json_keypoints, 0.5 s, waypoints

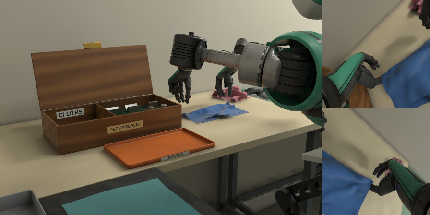R 658 -101 57, -20 0 -98, 98 2 -20, 31, tips 15 24 125, 24 70 125, 6 70 125, -10 40 66, -21 39 59. L 658 123 64, -17 1 -99, -98 8 17, 31, tips 15 -24 124, 24 -70 125, 6 -70 125, -10 -40 66, -22 -39 59. Base. Camera -514 946 434, 82 -50 -27, -52 -85 -1
{"right": {"points": [681.6, -100.6, 174.2, 633.3, -101.5, 61.5, 683.0, -100.4, 51.6], "thumb": [15.4, 24.1, 124.8], "index": [23.8, 69.7, 125.4], "middle": [5.8, 69.7, 125.0], "ring": [-9.7, 40.0, 66.1], "little": [-21.2, 39.0, 59.4]}, "left": {"points": [678.0, 122.2, 182.1, 633.3, 125.2, 67.9, 683.0, 121.1, 59.5], "thumb": [15.3, -24.3, 124.3], "index": [23.6, -69.9, 125.4], "middle": [5.9, -69.8, 124.9], "ring": [-9.8, -40.2, 65.8], "little": [-21.6, -38.9, 59.2]}, "base": [0.0, 0.0, 0.000]}

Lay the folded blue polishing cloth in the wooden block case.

{"right": {"points": [655.3, -121.2, 212.2, 619.8, -124.7, 94.9, 670.0, -119.9, 90.5], "thumb": [15.3, 24.2, 124.8], "index": [23.9, 70.1, 125.5], "middle": [5.9, 69.5, 125.0], "ring": [-9.8, 40.9, 66.0], "little": [-20.9, 38.9, 59.5]}, "left": {"points": [658.6, 112.8, 213.7, 623.8, 122.4, 96.1, 675.9, 106.7, 92.0], "thumb": [15.3, -20.3, 124.3], "index": [23.6, -72.9, 125.4], "middle": [5.9, -72.8, 124.9], "ring": [-9.9, -40.4, 65.2], "little": [-21.1, -39.7, 58.8]}}
